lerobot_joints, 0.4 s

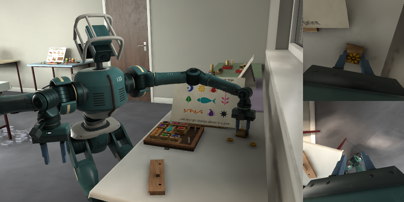R joints 111 69 -99 101 -81 99 -118, 430 -371 168, -1 0 -100, -50 -87 1, 46. L joints 97 56 -117 46 -71 77 -84, 521 557 27, 0 -1 -100, 95 31 0, 39. Torso joints 258. Base. Camera 1231 -543 580, -78 56 -29, 60 80 -4
{"right_j1.pos": 110.8, "right_j2.pos": 69.3, "right_j3.pos": -98.7, "right_j4.pos": 101.4, "right_j5.pos": -80.7, "right_j6.pos": 99.5, "right_j7.pos": -118.0, "right_grip.pos": 42, "left_j1.pos": 96.7, "left_j2.pos": 56.1, "left_j3.pos": -117.3, "left_j4.pos": 46.4, "left_j5.pos": -71.5, "left_j6.pos": 77.2, "left_j7.pos": -84.4, "left_grip.pos": 35, "t1.pos": 257.9, "forward.pos": 0.0, "left.pos": 0.0, "turn_left.pos": 0.0}

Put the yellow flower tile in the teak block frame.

{"right_j1.pos": 110.7, "right_j2.pos": 69.4, "right_j3.pos": -98.8, "right_j4.pos": 101.5, "right_j5.pos": -80.8, "right_j6.pos": 99.3, "right_j7.pos": -118.0, "right_grip.pos": 42, "left_j1.pos": 105.0, "left_j2.pos": 58.0, "left_j3.pos": -120.4, "left_j4.pos": 51.7, "left_j5.pos": -72.3, "left_j6.pos": 81.3, "left_j7.pos": -81.5, "left_grip.pos": 26, "t1.pos": 258.9, "forward.pos": 0.0, "left.pos": 0.0, "turn_left.pos": 0.0}
